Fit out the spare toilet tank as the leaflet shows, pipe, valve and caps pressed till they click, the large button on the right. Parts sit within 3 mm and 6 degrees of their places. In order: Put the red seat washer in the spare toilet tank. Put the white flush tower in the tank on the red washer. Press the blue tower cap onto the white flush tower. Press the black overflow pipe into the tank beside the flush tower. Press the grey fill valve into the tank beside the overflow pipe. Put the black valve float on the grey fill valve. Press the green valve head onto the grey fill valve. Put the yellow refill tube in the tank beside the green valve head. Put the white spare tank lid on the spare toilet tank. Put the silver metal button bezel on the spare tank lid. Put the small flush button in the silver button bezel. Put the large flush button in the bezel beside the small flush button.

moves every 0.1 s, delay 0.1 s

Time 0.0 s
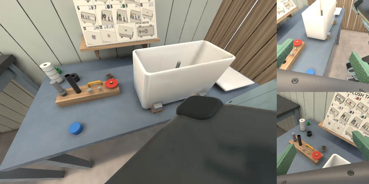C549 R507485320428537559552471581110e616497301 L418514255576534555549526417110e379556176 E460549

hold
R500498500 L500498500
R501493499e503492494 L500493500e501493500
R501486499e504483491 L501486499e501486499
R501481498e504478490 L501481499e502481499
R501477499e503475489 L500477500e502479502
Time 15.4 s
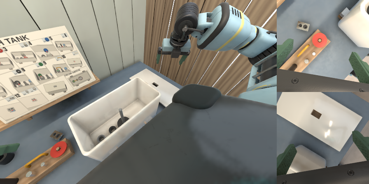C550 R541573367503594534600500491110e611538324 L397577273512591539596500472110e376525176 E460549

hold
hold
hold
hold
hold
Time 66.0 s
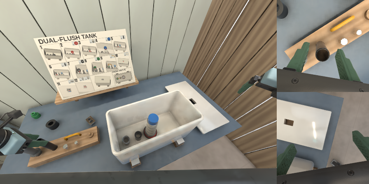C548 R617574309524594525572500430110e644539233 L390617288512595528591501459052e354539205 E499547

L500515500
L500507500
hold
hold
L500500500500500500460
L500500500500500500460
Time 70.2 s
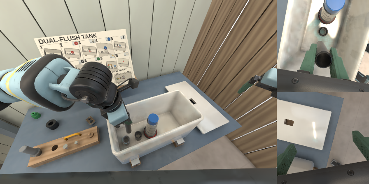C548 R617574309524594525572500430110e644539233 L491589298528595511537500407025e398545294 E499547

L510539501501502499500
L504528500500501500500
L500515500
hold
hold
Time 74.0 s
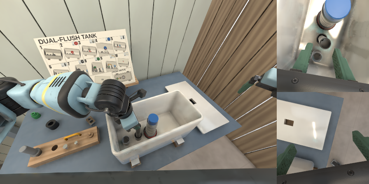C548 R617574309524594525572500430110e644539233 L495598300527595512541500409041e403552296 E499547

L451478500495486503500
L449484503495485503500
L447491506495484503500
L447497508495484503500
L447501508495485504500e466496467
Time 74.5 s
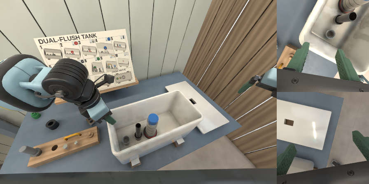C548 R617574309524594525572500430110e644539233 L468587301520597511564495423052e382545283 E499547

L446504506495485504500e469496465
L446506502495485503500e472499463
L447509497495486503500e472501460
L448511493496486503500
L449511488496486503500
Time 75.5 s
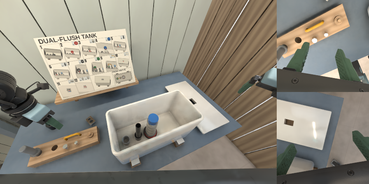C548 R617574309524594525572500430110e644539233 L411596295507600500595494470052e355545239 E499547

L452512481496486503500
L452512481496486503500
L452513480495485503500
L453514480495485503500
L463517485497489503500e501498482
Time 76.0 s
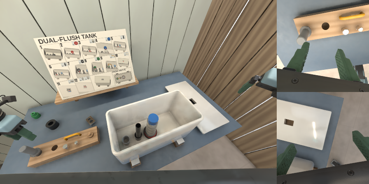C548 R617574309524594525572500430110e644539233 L384603285503600493600497498052e352542218 E499547

L479520492498494502500e500503492
L492517497
hold
L500502500
hold
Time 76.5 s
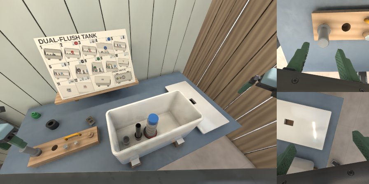C548 R617574309524594525572500430110e644539232 L373611280501599489600500509052e353542213 E499547

hold
L501511499
L501522498500499500500
L500527498
L500526500
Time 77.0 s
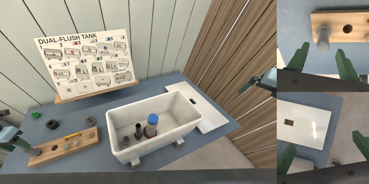C548 R617574309524594525572500430110e644539233 L373618280501599490599500510052e352542214 E499547

L500521500
L500514500
L500507500
hold
hold
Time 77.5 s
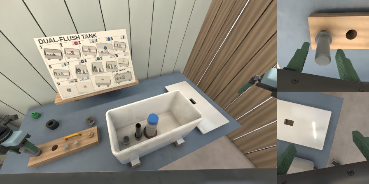C548 R617574309524594525572500430110e644539233 L373626280501599490599500510052e352543217 E499547

L500499500500500500460
L500500500500500500460
L500500500500500500460
L500500500500500501464
hold
hold
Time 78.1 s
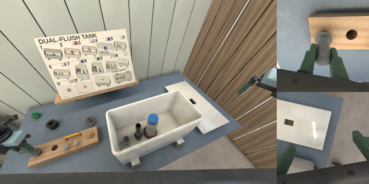C548 R617574309524594525572500430110e644539233 L373626280500599490599501510025e352543217 E499547

hold
hold
L500488500
L500475500
L501467500
L504465501500501499500
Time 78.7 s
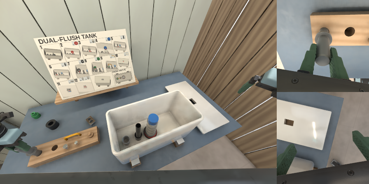C548 R617574309524594525572500430110e644539233 L373619280500599490599501510025e352542215 E499547

L515467504500506499500
L527469506500510500500
L536469507499513500500
L539468508499514500500
L540468509500514500500
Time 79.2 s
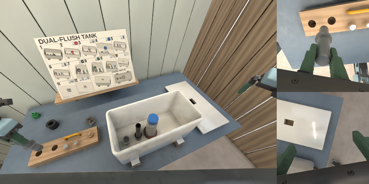C548 R617574309524594525572500430110e644539233 L388599283498599490600501491025e352542220 E499547

L540469509500514500500
L540469509500515500500
L540468509499515500500e506497544
L540468508499514499500
L540469509500514499500
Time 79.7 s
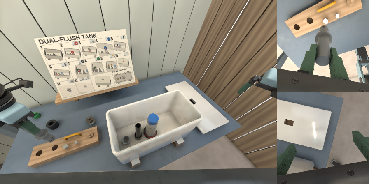C548 R617574310524594525572500430110e644539233 L408583287495599491594501467025e354543238 E499547

L540469509500515500500
L540468509500515500500e522484548
L542471509500515500500e524474543
L544474509500515500500e528466539
Re500498499 L546480510500516499500e532464535
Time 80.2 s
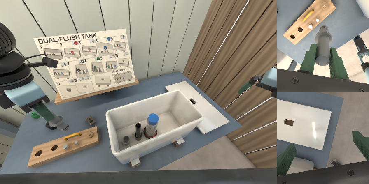C548 R617574309524594525572500430110e644539233 L431566291493599492581501441025e365535263 E499547

L548487511500517499500e536465532
L549494511500517500500e539473532
L550498510500518500500e542484533
L550500511500518499500e544490531
L549503511500518499500e545494528
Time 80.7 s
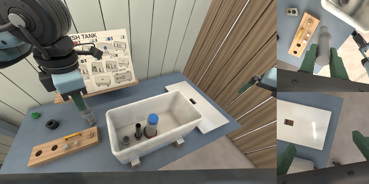C548 R617573309524594525572500430110e644539233 L458561296490599494557501418025e386519282 E499547

L545513510500516499500
L539525508500514499500
L524538505500509500500
L510548502501504500500
L501553500
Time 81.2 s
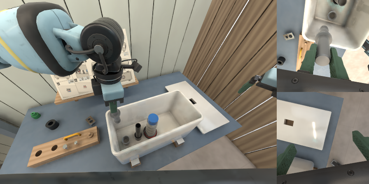C548 R617574309524594525572500430110e644539233 L478574300489599497536501407025e406521295 E499547

L499552499500500499500e498525504
L499551500
L500549500
L500540499
L500527499
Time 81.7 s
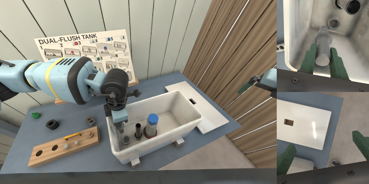C548 R617574309524594525572500430110e644539233 L478602301489599497536501407025e407537298 E499547

L499514500
hold
hold
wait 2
L507499491
L514499483500501501500
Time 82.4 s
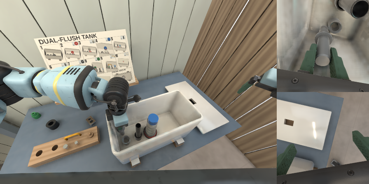C548 R617574310524594525572500430110e644539233 L478607301490599497536501407025e407541298 E499547

L514502483
L510506488
L504510494
L501511498
L500514500
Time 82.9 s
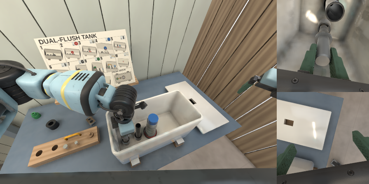C548 R617574310524594525572500430110e644539233 L483610294489599497535501406025e413544300 E499547

L500516500
L500516500
L500515500e501505501
L500514500
L499516500
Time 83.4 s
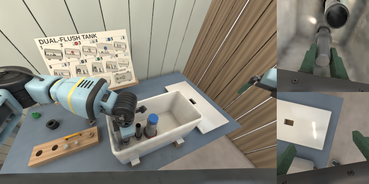C547 R617574309524594525572500430110e644539233 L483616294488599497535501406025e414547300 E499547

L499516500500500499500
L499515500
L500512500
hold
hold
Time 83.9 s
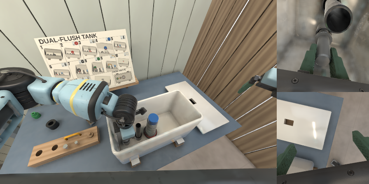C547 R617574309524594525572500430110e644539233 L483619294489599497535502406025e414548301 E499547

L499508500
L499504500
L499501500
L500498500
L500497500
hold
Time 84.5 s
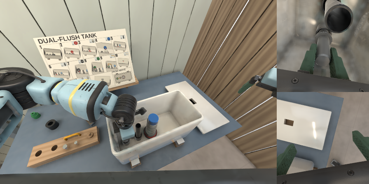C548 R617573309524594525572500430110e644539232 L483619293489599497535501406025e414548300 E499547

hold
L500498500500500500515
hold
hold
L500500500
L500493500
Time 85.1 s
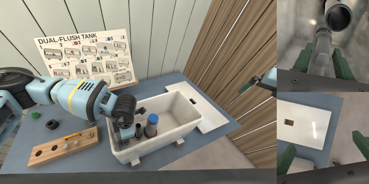C548 R617573309524594525572500430110e644539233 L483618294489599497535501406040e414548300 E499547

L500480500
L500466500
L499455500
L493451501500497501539e490470496
L482454502500494501500e480471491
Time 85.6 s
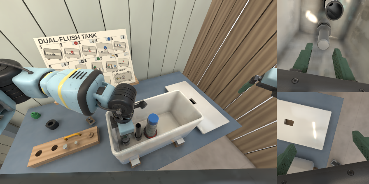C548 R617573309524594525572500430110e644539233 L483604293490599497535501406040e412540300 E499547

L469462503500490500500e467477484
L458473504500486500500
L452483504499484500500
L449491503499483500500
L448496504500483500500
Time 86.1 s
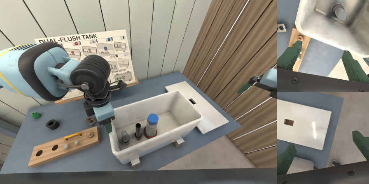C548 R617574310524594525572500430110e644539233 L465587296490599495553501415079e393531291 E499547

L448499504500483501500
L448500504500483501500
L448500504500483500500e466504460
L448500504500482500500
L448500505500482500500
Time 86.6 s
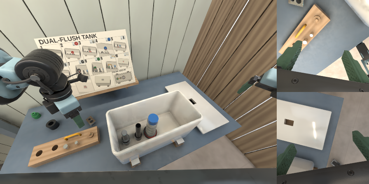C548 R617574309524594525572500430110e644539232 L433585298494599492580501440079e366534265 E499547

L448500505500483501500
L448502505500483501500
L449505506500483500500
L449509508500484500500
L451514511500485501500
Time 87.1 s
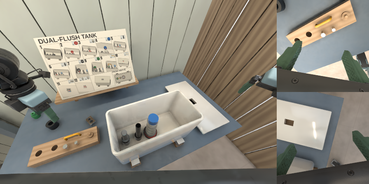C548 R617573309524594525572500430110e644539233 L404586301497599490595500470079e357539246 E499547

L454519513500486501500
L458525515500487501500e497502492
L461530516500488501500
L465534518501490500500
L470539519501492500500
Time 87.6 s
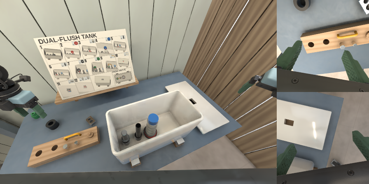C548 R617574309524594525572500430110e644539233 L382597308499599489600500493079e355541242 E499547

L473541520501494501500
L475542521500495501500
L477543521500495500500
L479544520501495500500
L484539515501496501500
